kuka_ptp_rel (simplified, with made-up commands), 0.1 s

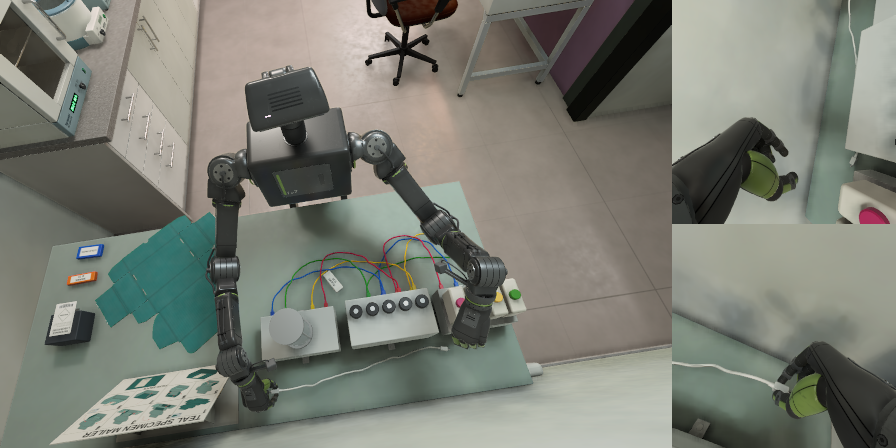R joints 47 17 -21 66 32 -71 20, 652 -195 92, -7 26 -96, 100 -5 -8, 1, tips 15 36 124, 16 59 125, 7 45 63, -10 41 57, -21 41 51. L joints 51 32 -2 90 41 -99 -41, 583 365 282, 21 28 -94, -77 64 2, 14, tips 15 -27 124, 16 -67 125, 7 -44 74, -10 -40 66, -21 -39 60. Torso joints 461. Base. Camera 626 80 1175, -42 -1 -91, 14 99 -7

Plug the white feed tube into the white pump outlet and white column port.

R: PTP_REL {A1 1.21, A2 0.76, A3 -0.40, A4 2.48, A5 0.64, A6 -1.75, A7 1.26}
R: GRIP(0.0)
